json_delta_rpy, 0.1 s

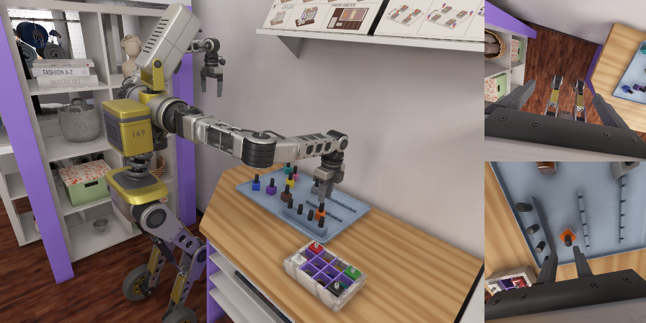R 349 -594 106, 0 -1 -100, 100 -5 0, 30. L 391 101 334, 0 0 -100, 0 -100 0, 110. Base. Camera -453 -981 628, 64 64 -43, 72 -69 5

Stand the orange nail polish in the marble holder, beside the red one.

{"right": {"position": {"x": 1.6, "y": 1.9, "z": -1.0}}}
